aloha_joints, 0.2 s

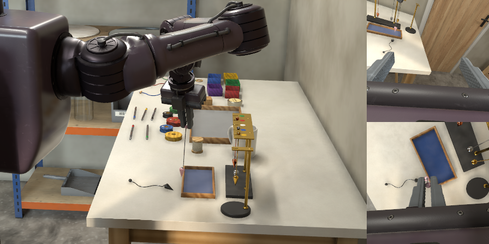R joints 110 54 -116 101 -66 -8 -34, 565 -289 203, 35 -6 -94, -18 -98 0, 9. L joints 69 65 -94 94 -23 61 -118, 461 129 216, -13 -98 -17, -96 8 28, 110. Torso joints 769. Camera -949 -570 750, 93 18 -33, 20 -98 3
[1.207, 1.128, -1.637, 1.641, -0.396, 1.071, -2.067, 1.00, 1.924, 0.942, -2.033, 1.768, -1.158, -0.134, -0.590, 0.08, 0.769]

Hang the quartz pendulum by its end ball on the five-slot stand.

[1.207, 1.127, -1.637, 1.641, -0.396, 1.072, -2.068, 1.00, 1.904, 0.942, -2.040, 1.601, -1.109, -0.083, -0.755, 0.05, 0.769]
